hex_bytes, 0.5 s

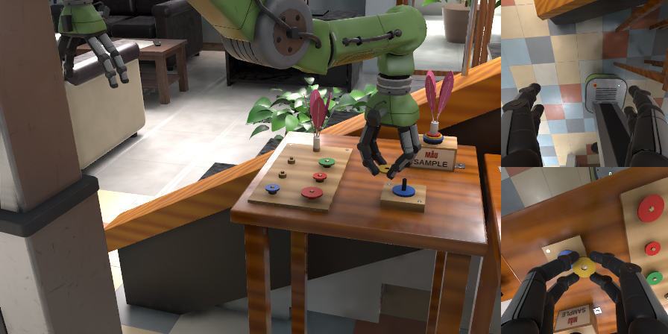R 244 431 923, -1 100 1, -82 -1 57, 14, tips 19 -15 147, 18 15 147, -18 15 147, -18 -16 147. L -353 283 1109, 0 100 0, 91 0 -40, 126, tips 18 74 147, 18 -74 147, -18 -74 147, -18 74 147. Base. Camera 498, -2 42 91, 100 4 0

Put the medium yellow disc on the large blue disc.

7CB6A97F8800800800FFD8008008008008008008008008008008008008008057FF800800800000800800800800800800800800800800800800800800800
